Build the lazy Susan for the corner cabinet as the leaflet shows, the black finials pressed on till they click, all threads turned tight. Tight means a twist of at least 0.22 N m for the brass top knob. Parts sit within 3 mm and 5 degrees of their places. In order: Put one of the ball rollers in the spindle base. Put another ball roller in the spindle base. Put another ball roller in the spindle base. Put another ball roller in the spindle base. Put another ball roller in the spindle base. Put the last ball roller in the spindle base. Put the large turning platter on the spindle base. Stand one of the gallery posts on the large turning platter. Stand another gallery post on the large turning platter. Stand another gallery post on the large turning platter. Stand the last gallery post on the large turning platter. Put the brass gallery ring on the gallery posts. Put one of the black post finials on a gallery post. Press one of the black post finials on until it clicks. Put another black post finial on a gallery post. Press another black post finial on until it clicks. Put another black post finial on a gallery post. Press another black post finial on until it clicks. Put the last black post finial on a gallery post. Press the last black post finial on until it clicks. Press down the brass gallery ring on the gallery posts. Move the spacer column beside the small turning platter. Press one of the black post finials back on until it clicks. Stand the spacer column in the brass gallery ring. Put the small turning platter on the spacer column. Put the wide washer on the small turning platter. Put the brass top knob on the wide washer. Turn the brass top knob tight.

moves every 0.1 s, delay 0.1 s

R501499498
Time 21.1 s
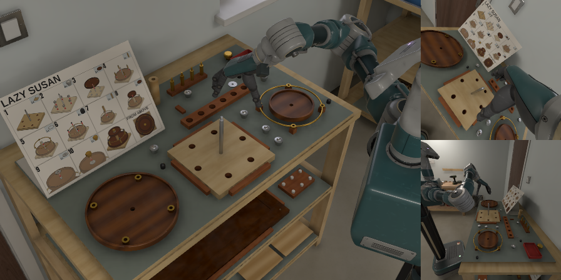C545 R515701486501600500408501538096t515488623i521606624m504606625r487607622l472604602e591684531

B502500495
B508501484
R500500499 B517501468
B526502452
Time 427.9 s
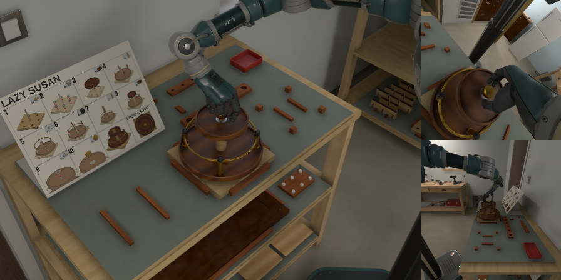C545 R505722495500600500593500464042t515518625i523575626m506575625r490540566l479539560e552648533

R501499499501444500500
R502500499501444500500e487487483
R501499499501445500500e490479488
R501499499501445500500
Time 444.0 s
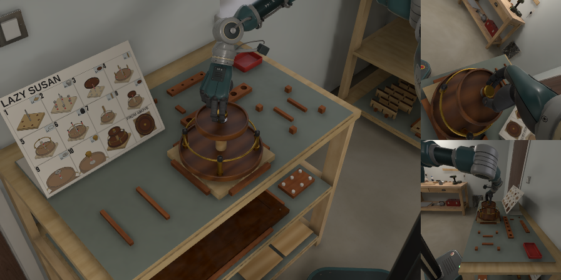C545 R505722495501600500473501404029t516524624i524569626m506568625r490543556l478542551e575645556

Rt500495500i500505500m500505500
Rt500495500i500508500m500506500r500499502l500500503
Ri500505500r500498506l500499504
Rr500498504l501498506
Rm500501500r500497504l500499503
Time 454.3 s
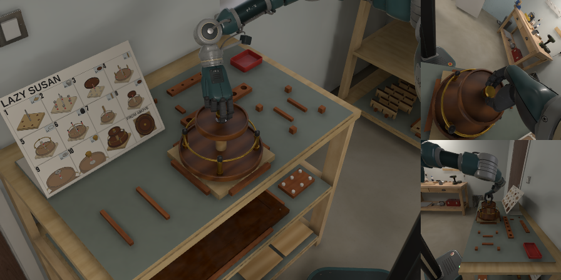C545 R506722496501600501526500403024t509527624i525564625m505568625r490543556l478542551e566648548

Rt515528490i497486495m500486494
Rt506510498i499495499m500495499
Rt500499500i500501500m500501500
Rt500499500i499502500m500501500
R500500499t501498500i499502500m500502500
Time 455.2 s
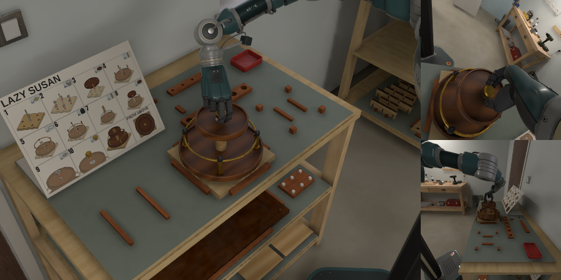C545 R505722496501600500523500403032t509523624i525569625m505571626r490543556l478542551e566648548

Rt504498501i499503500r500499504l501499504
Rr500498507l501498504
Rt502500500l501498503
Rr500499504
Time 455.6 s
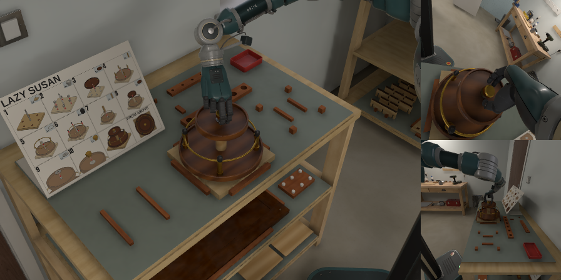C545 R505722496501600500523500403042t514518625i524576625m506575626r490541561l479539555e567648548

Rl500500502
Rr500500501
hold
Rl500501501
R501497499t500498500i500503500m500503500
R501487499t500492500i500508500m500508500
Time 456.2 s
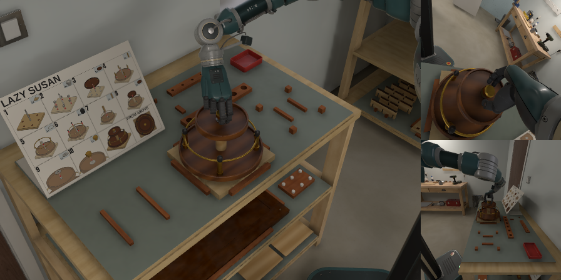C545 R505722496501600500523500403042t515518624i524575625m506575626r490540566l479538559e567648548

R502474498t500487500i500514500m500513500e502487504
R508462496m500511499e506481508
R516457494
R530463492
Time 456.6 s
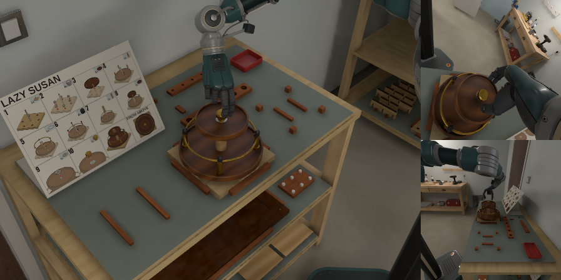C545 R506713495501600500523500403065t514507625i524587625m506587626r490540566l479539559e568643551

R542473490m500501500
R548481488
R549484487
R549486487
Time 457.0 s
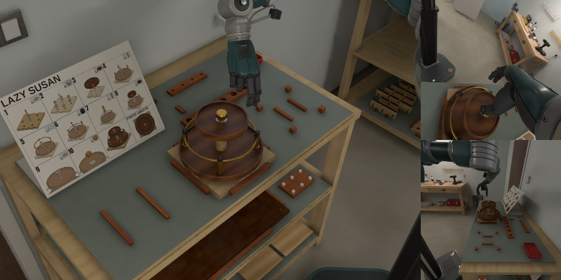C545 R525700492500600501523501403070t515505624i524589625m506589625r490540566l479539559e579638558

R546488488
R537491490
R526493493
R514496496
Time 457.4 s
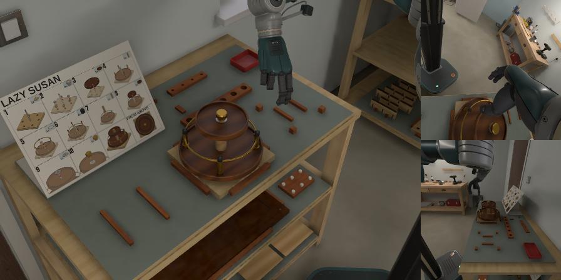C545 R542695488500600501523501403070t515505624i524589625m506589625r490540566l479539559e591636564

hold
R501500498
hold
hold
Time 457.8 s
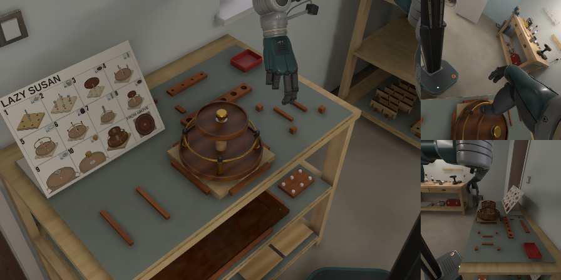C545 R544694487501600501523500403070t515505624i524589625m506589625r490540566l479539559e593636565

hold
hold
hold
hold
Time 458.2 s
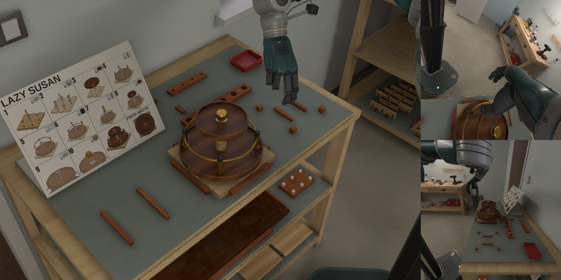C545 R544694487501600501523500403070t515505624i524589625m506589625r490540566l479539559e593636564

hold
hold
hold
hold
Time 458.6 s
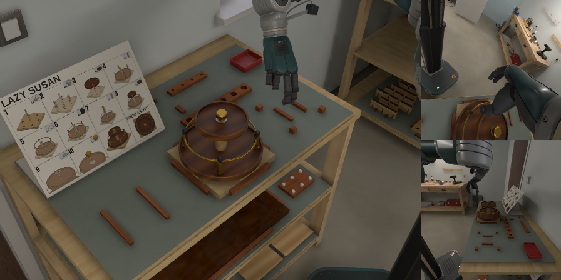C545 R544695487501600501523500403070t515505624i524589625m506589625r490540566l479539559e593636564

done
